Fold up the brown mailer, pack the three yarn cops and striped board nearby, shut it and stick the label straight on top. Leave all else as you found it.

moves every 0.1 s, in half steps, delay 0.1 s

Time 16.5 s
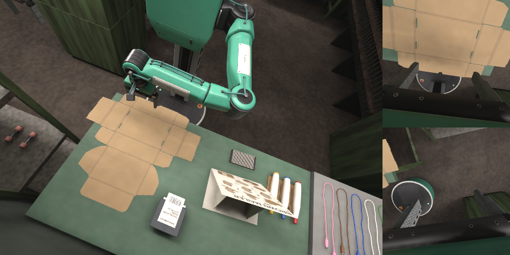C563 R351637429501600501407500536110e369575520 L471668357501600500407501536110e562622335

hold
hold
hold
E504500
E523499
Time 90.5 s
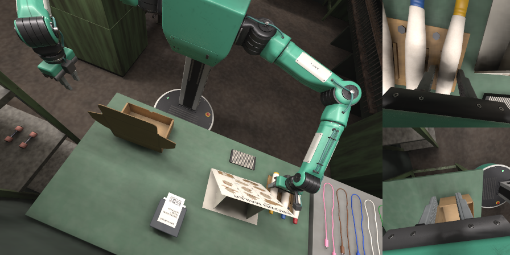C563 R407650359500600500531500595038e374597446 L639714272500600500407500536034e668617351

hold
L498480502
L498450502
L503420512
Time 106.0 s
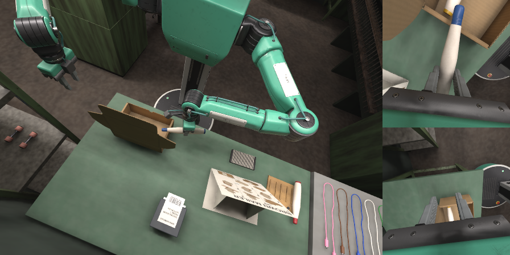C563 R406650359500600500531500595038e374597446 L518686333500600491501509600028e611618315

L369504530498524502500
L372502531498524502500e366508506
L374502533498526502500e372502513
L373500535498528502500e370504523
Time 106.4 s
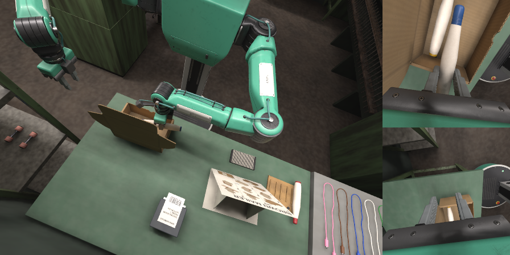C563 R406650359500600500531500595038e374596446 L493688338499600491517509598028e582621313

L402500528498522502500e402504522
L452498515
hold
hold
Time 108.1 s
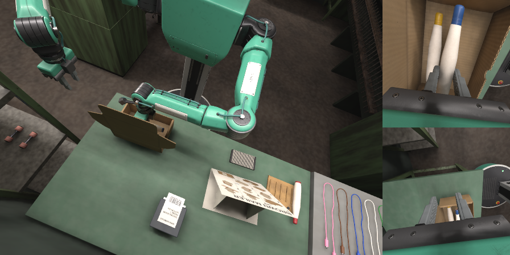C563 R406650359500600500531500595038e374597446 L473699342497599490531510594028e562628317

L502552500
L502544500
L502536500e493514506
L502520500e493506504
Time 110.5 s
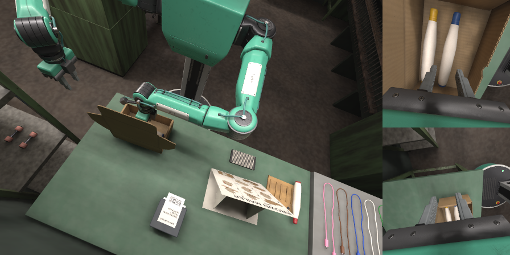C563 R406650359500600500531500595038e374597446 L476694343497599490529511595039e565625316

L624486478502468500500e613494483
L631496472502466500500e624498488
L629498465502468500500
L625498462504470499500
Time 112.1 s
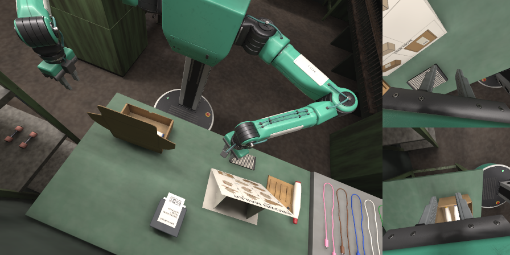C563 R407650359500600500531500595038e374597446 L576691306502600496449504586039e660616341

L615506439500476500500e541488546
L613506439500476500500e528488535
L613506437500476500500
L611506440500476500500
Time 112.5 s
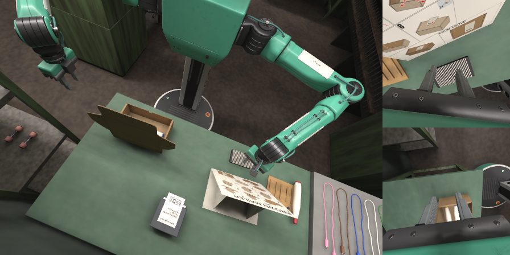C563 R407650359500600500531500595038e374597446 L601693293502600498434503575039e669614352

L611504440500474500500
L613506439500474502500
L615506439500476502500
L611506440500476500500
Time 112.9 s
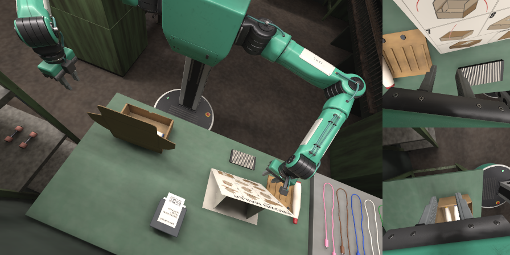C563 R407650359500600500531500595038e374597446 L625695280501600499422501562039e673614357

L611506440500476500500
L610504440500476500500e482504473
L613504439500476500500e474502465
L611504440498476500500
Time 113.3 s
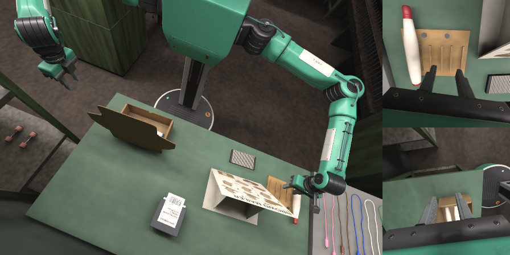C563 R407650359500600500531500595038e374596446 L650696267500600500412500547039e671615355

L588504453498480500500
L540502479
hold
hold
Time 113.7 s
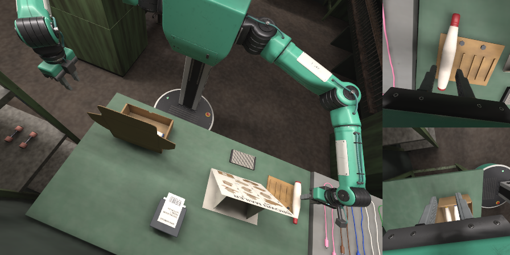C563 R407650359500600500531500595038e374596446 L667698258499600500406499535039e666617349

hold
hold
hold
L494496501
hold
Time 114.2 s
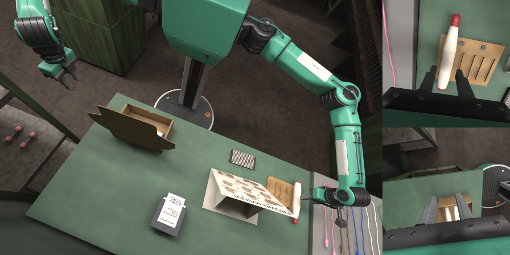C563 R407650359500600500531500595038e374596446 L667698258500600500406500535039e666617349

hold
L498498502
hold
L498500502500498500513
L501520504500500500500
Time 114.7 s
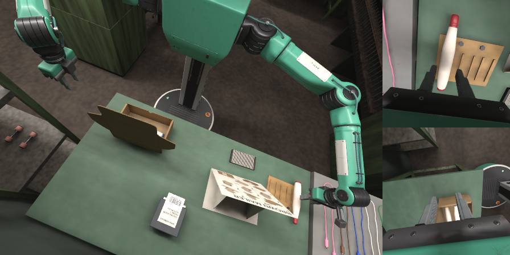C563 R407650359500600500531500595038e374596446 L666698258500600500406500535039e666617349

L501546504
L501556504
L501550504
L501542504
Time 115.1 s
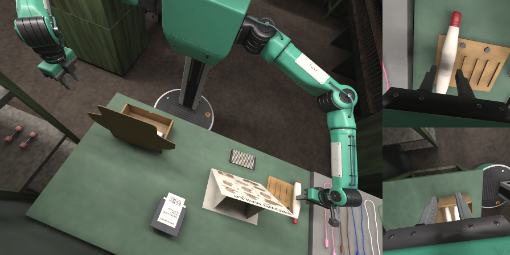C563 R407650359500600500531500595038e374596446 L667706258500600500406500535039e664620347

L499536504
L498522502
hold
hold
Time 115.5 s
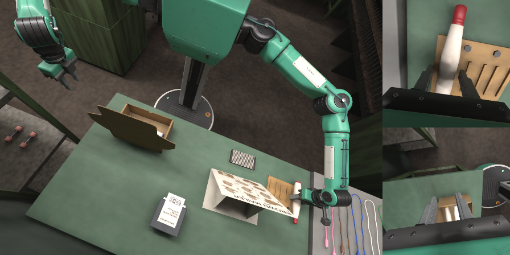C563 R407650359500600500531500595038e374596446 L667714259500600500406500535052e663623345

hold
hold
hold
L501496504
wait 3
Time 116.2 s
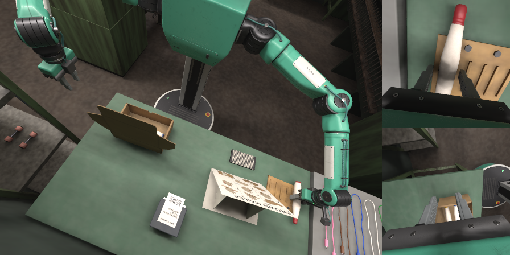C563 R407650359500600500531500595038e374596446 L667714259500600500406500535052e663623346

L498496502500500500474
hold
hold
hold
L500484502
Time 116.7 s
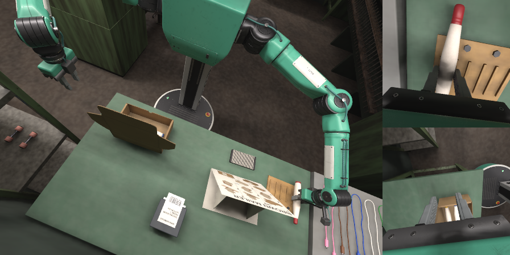C563 R407650359500600500531500595038e374596446 L667714259500600500406500535029e663623346

L500454502
L493432516500504500500
L479426542500508500500
L460438568500516500500
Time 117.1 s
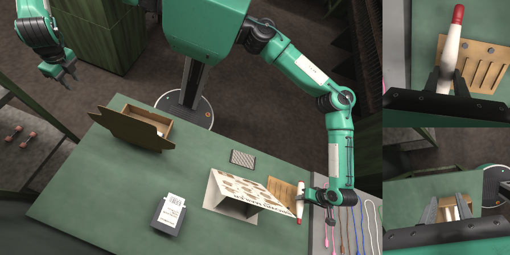C563 R407650359500600500531500595038e374596446 L666706259500600500407500536028e666620348

L443454593500522500500
L427466603500526500500
L417472603500526500500
L410476600500528500500
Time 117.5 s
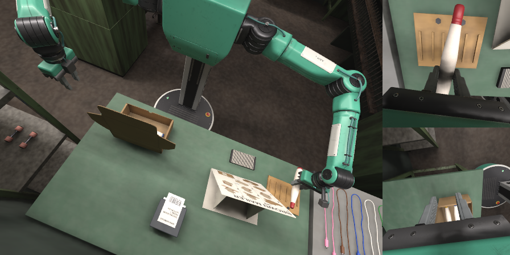C563 R407650359500600500531500595038e374596446 L657697274500600500412500547028e677613364

L404478593502528502500
L397480589502528502500e512498524
L393484582500528500500e504504507
L390486576500528500500
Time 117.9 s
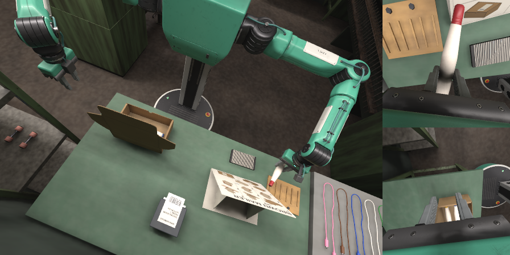C563 R407650359500600500531500595038e374596446 L635691296500600500425501566028e681610373

L385486573502530502500
L382490568502530502500
Re502500498 L381492562502528502500e473510445
L379494556502526500500e464512430
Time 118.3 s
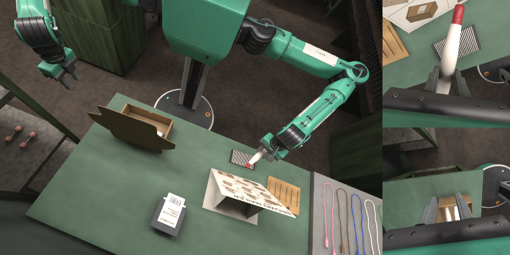C563 R407650359500600500531500595038e374597446 L611689310500600499440501580028e680612370

L377492553500526500500e450510417
L376496551500526502500
L375496547500526502500
L377498544500526500500
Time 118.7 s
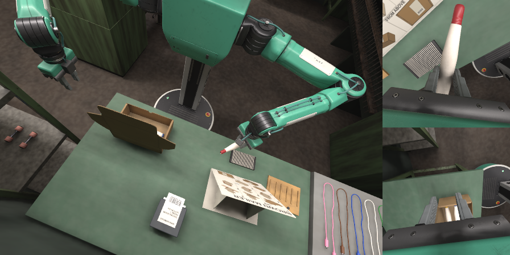C563 R407650359500600500531500595038e374597446 L585688321500600500457501590028e670614354

L376498542500526500500
L374498541500526502500e387520407
L373500539500526502500e380514412
L375500537500526500500e369514421
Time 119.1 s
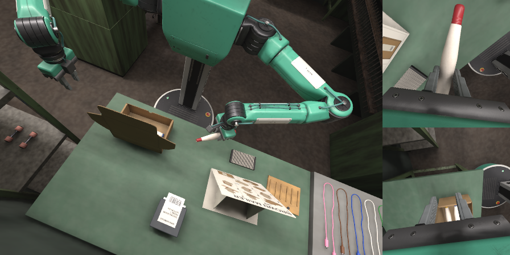C563 R407650359500600500531500595038e374597446 L558688330500600500475500597028e650619333

L377500536500524500500e366518434
L375498537500524502500e361514445
L375500537500526502500
L375500537500526500500
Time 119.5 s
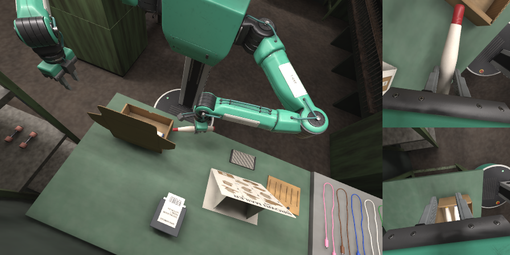C563 R406650359500600500531500595038e374597446 L531688337500600500493500600028e621622318

L375498537500526500500
L375498537500526502500
L375500538500524502500e363506502
L376498540500524502500e363504512
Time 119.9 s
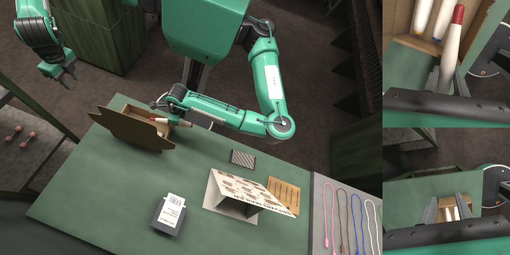C563 R406650359500600500531500595038e374597446 L503688344501600500513500599028e591625313

L376496542500526502500e366504522
L401498535500522502500e395504524
L451498517498512502500
L493496504
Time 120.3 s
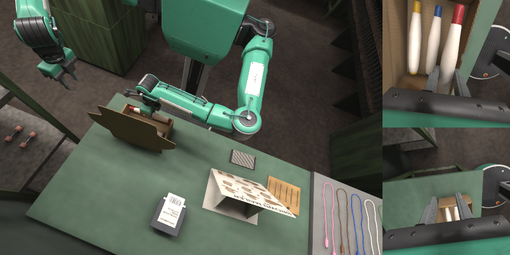C563 R406650359500600500531500595038e374597446 L480688351501600500529499596028e564625316

L506496499
hold
hold
hold
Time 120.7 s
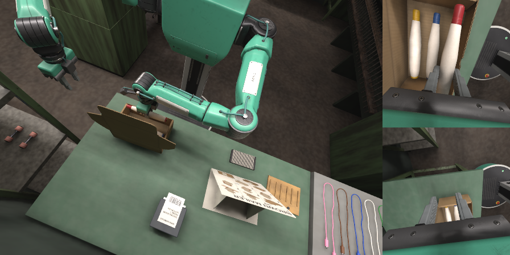C563 R407650359500600500531500595038e374596446 L476688352500600500531500595028e562625317

L504500499
L506502499
hold
hold
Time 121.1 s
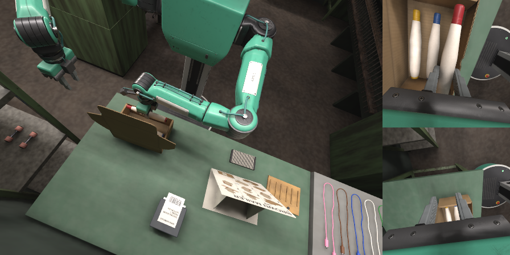C563 R406650359500600500531500595038e374596446 L476689352500600500531500595028e563625317

hold
L502530500
L502562498
L502576498
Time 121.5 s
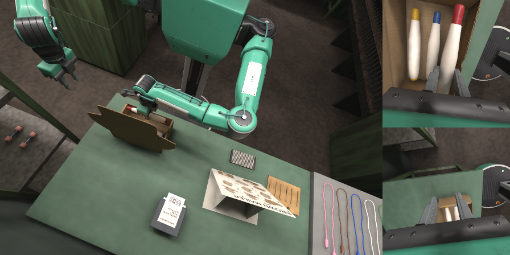C563 R406650359500600500531500595038e374596446 L477693352500600500531500595028e563626317

L500572498500498500500
L502562498
L502552500e495524507
L502544500
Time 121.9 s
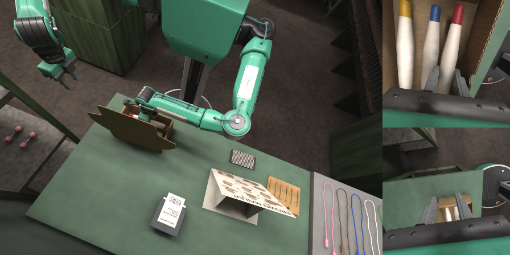C563 R406650359500600500531500595038e374596446 L476708351500600500531500595028e563635319

L502534500
L502522500
hold
hold
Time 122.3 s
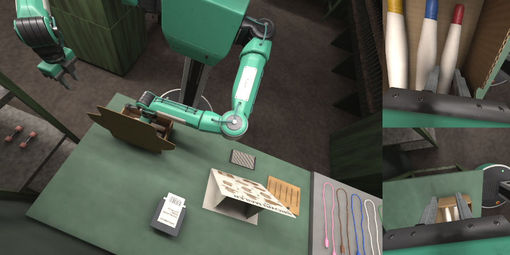C563 R406650359500600500531500595038e374597446 L476715351500600500531500595028e562639320

hold
hold
hold
L504496501
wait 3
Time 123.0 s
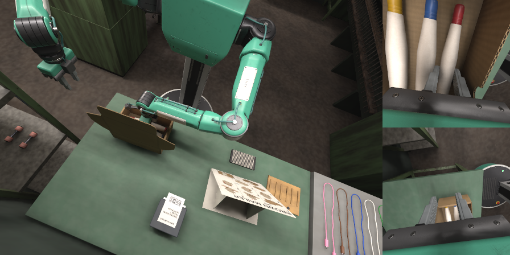C563 R406650359500600500531500595038e374597446 L476714351500600500531500595028e562639320

L502498502500500500511
hold
hold
hold
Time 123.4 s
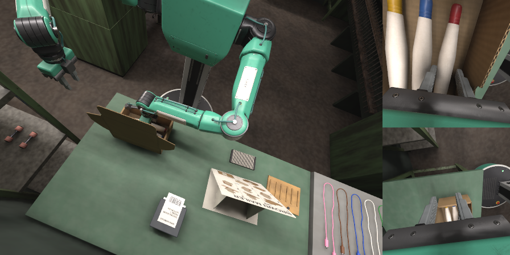C563 R406650359500600500531500595038e374597446 L476714351500600500531500595039e562639320

L502488502
L502470502
L502442502
L502414502
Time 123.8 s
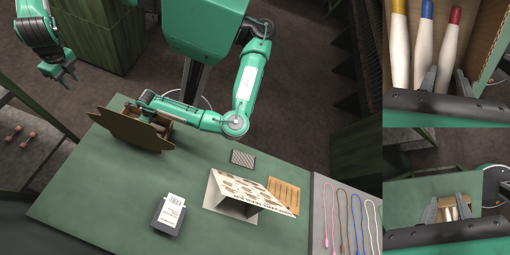C563 R406650359500600500531500595038e374597446 L477710351500600500531500595039e562637319

L514404497e514444482
L537420490
L569446478
L603480466
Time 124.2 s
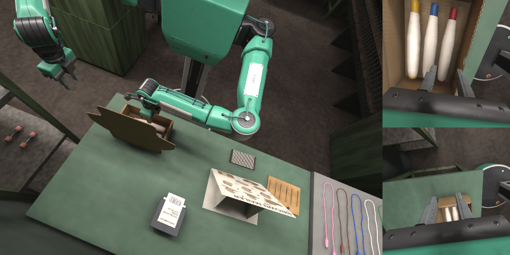C563 R406650359500600500531500595038e374597446 L481693350500600500531500595039e566627316

L624496458
L632502458
L628502461e635484500
L630504458
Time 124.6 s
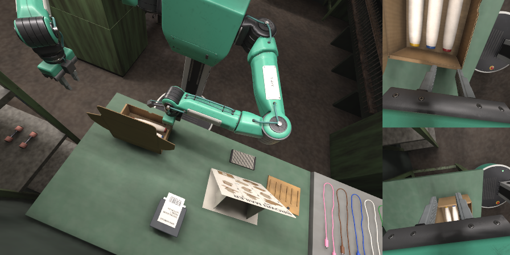C563 R406650359500600500531500595038e374597446 L507692341500600500531500595039e592625313

L628502459
L630504458500498500500
L630506458
L628506459e627482555
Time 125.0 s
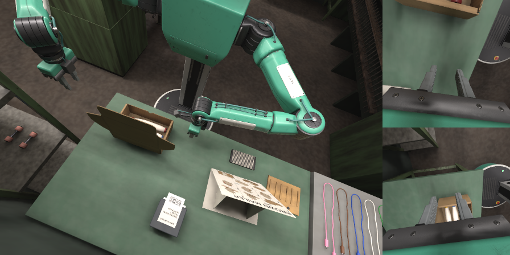C563 R406650359500600500531500595038e374597446 L531692334500600500530500595039e622622318

L628508459e625478564
L628510457e617482572
L626510459e601486576
L624512460
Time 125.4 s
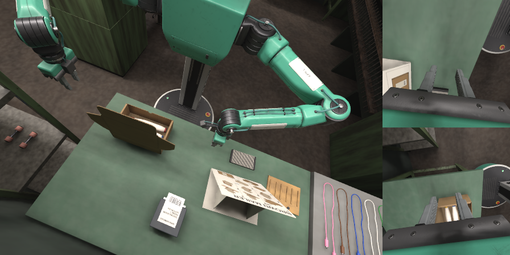C563 R406650359500600500531500595038e374597446 L562695323499600500530500595039e650618333

L626514459
L624516458
L624518458498498498500
L628520457
